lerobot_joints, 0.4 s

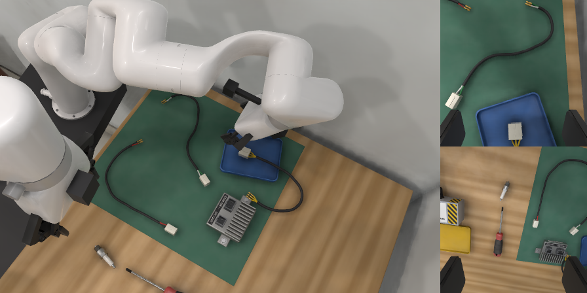R joints 38 -1 4 81 0 101 -138, 390 -34 342, 0 0 -100, 0 100 0, 89. L joints -153 -51 129 49 25 124 158, 569 299 145, -55 9 -83, 16 99 0, 89. Camera 628 -147 934, -9 43 -90, 94 33 7
{"right_j1.pos": 38.0, "right_j2.pos": -1.3, "right_j3.pos": 3.7, "right_j4.pos": 80.6, "right_j5.pos": 0.1, "right_j6.pos": 100.8, "right_j7.pos": -138.2, "right_grip.pos": 100, "left_j1.pos": -152.6, "left_j2.pos": -51.0, "left_j3.pos": 128.8, "left_j4.pos": 49.4, "left_j5.pos": 25.3, "left_j6.pos": 124.1, "left_j7.pos": 158.0, "left_grip.pos": 100}

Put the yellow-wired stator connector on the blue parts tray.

{"right_j1.pos": 38.1, "right_j2.pos": -1.4, "right_j3.pos": 3.8, "right_j4.pos": 80.7, "right_j5.pos": 0.1, "right_j6.pos": 100.7, "right_j7.pos": -138.2, "right_grip.pos": 100, "left_j1.pos": -149.9, "left_j2.pos": -48.3, "left_j3.pos": 126.6, "left_j4.pos": 52.7, "left_j5.pos": 24.1, "left_j6.pos": 124.6, "left_j7.pos": 157.0, "left_grip.pos": 100}
